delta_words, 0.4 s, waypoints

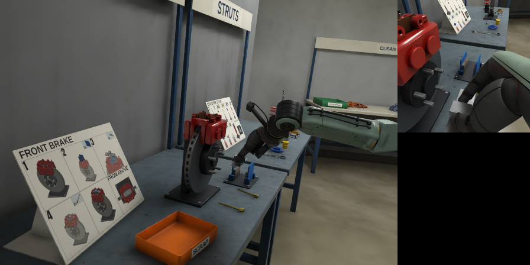R 170 312 1071, -53 82 23, 39 -1 92, 7, tips 20 38 148, 21 74 150, 8 54 76, -14 52 67. Base. Camera 1241, 2 22 97, 100 -9 0

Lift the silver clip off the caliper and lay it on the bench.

R right 2 down 94 near 22 ccw 1 close 7t502517495i503482494m500500500r500500500 B500500500
